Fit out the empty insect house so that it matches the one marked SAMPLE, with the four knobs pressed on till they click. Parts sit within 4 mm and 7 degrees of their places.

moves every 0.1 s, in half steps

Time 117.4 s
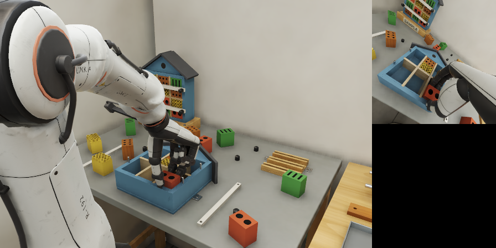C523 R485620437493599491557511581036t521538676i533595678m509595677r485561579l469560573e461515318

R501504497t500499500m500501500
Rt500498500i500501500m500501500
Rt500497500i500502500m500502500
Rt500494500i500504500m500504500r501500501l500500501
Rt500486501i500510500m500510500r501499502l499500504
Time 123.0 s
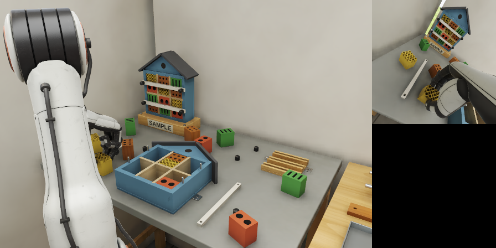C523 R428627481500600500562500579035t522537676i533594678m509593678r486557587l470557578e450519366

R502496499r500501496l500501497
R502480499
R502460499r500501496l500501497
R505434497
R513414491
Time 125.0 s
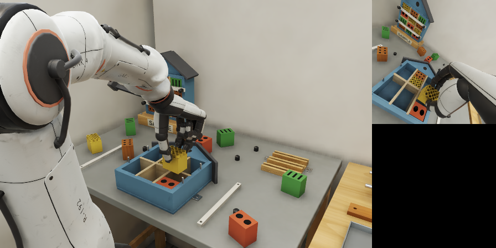C523 R491605445498600501557500582035t522537676i533594678m509593678r486560580l469560573e460515316

R503510498
R500502500
R499500498499500498500
hold
Rt500514497r500502499
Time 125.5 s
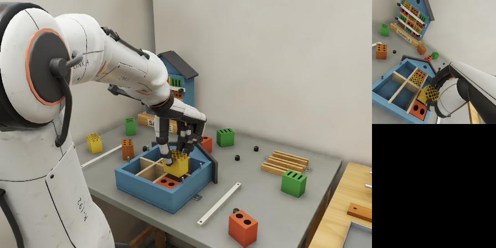C523 R491607445500600500558500582035t522537676i533594678m509593678r486560580l469560573e460515316

hold
hold
R502502499500498500500
R503506501500494500500
R503510501500494500500
R502510499502494499500
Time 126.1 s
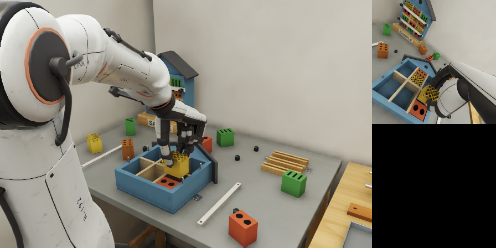C523 R491608445500600500555500583035t522537676i533594677m509593678r486561579l469560573e460515317

hold
R501504497
R502508499
R502510499
R499510498
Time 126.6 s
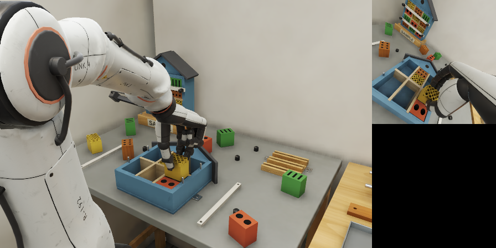C523 R492610445500600501554499584035t522537676i533594677m509593678r486561579l469560573e460515317

R499510498
R502510499
R502510499
R502510499
R499510498
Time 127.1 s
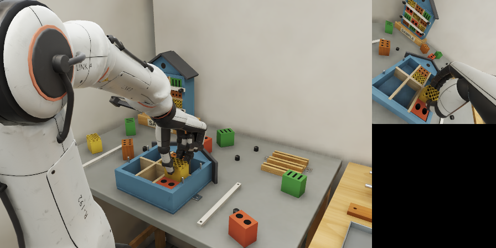C523 R491613445500600500554499584035t522537676i533594677m509593678r486561579l469560573e460515318

R499510498
R502510499
R502510499
R502510499
R502510499
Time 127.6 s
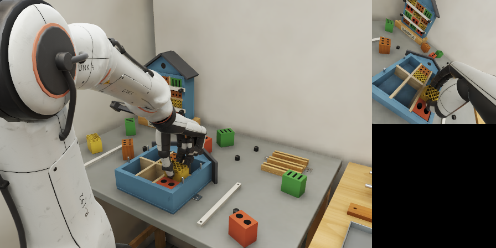C523 R491617445500600500554499584035t522537676i533594677m509593678r486561579l469560573e460515320

R502508499
R501508497
R501508497
hold
hold
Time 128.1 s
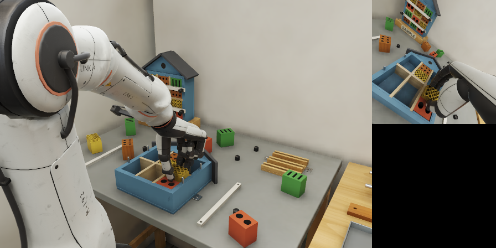C523 R492619445500600500554499584035t522537676i533594677m509593678r486561579l469560573e460514321

hold
Rt500508498i500496499m500495498
Rt500501500i500499500m500499500
R500498500t500499500i500501500m500501500
Rt500499500i500502500m500502500
Rt500499500i500503500m500502500
Rt500498500i500503500m500503500
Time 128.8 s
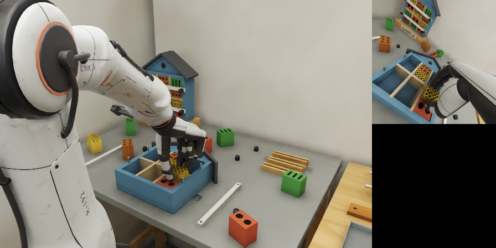C523 R491619445500600501554499584040t522535677i533596678m509596678r486561579l469560573e460514321

Rt500493500i500507500m500508500r500498503l501498503
Rt500489500i500511500m500513500r500498505l500498504
Rr500497510l501497508
Rl500499505
Rr500500505l500500504
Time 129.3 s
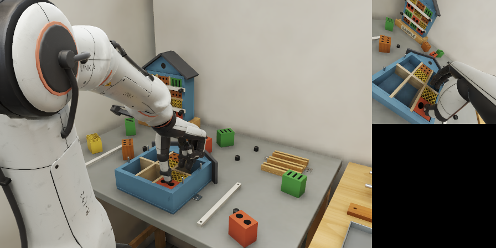C523 R491619445500600501554499584063t522524677i533608678m509609678r486558589l469557580e460514321

Rr500500503l500500502
Rr500500503l501500502
Rl501500502
R500492500r500499502l501500502
R497478502498502501500r500499502l500499502
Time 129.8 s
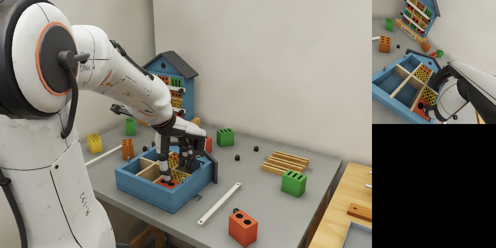C523 R491618445500600500554500584064t522524677i533608678m509609678r486557593l470557583e460514321

R488468515498506501500
R471470539498514501500l501499501
R453480563497524502500
R438486583495532503500
R428492594495536503500
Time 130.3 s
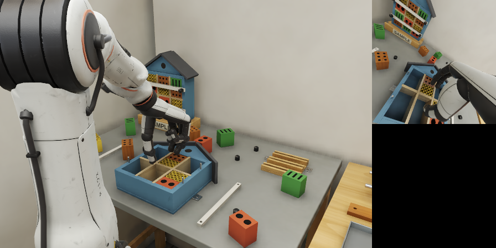C523 R480612461498600498571503571064t522524677i533608678m509609678r486557594l470556585e463513334

R425496599496536505500
R425498599496536505500
R427500595498536504500
R427504595499536506500
R431506590499534506500
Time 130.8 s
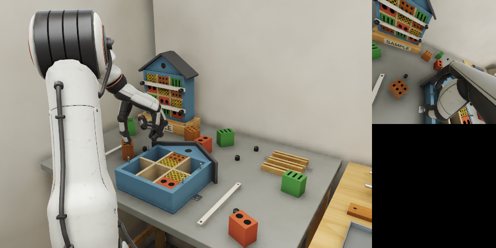C523 R459612488493600496591508541064t522524677i533609678m509609678r486557594l470556585e457520370

R434508588499532506500
R438514580500530507500
R449522568500524507500
R469528543501514504500
R486530522501506502500
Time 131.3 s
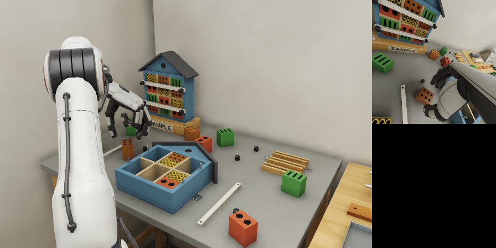C523 R445618506489599497597511519064t522524677i533608678m509609678r486557594l470556585e448538396

R496518505
R502508499
hold
R502498499501500502500
R501498497
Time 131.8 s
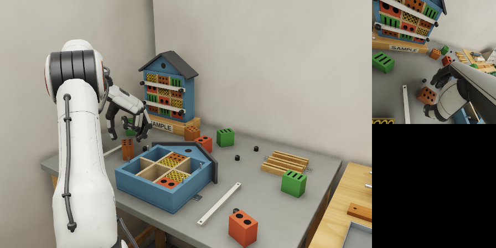C523 R445620506488599498597512519064t522524677i533609678m509609678r486557594l470556585e447539397

hold
R501498497
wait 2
R499508498t500503500i500497500m500497500
R500520500502500499500t500505500i500496500m500495500
R502530499i500496500m500495500
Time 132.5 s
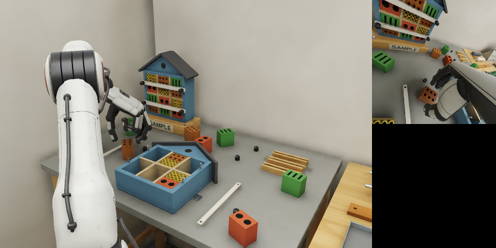C523 R445622507488599498597512519059t522526677i533606678m509607678r486557594l470556585e447539397

R501530497t500504500i500496500m500495500
R501522497t499504500i500496500m500495500
R501512497i500496500m500495500
R501504497t500504500i500496500m500495500
Rt500504500i500496500m500495500
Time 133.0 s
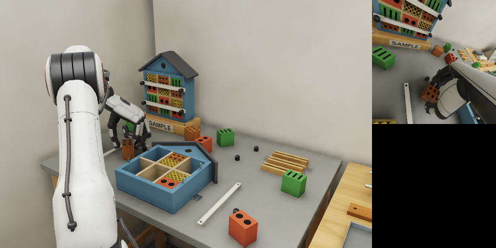C523 R445628506488599498597512519046t521532677i533600678m509599678r486557594l470556585e447540398

Rt500504500i500496500m500495500
Rt500504500i500496500m500495500
Rt500504500i500496500m500495500
Rt500500499i500496501m500500499
Rt500501499i500501500m500499499
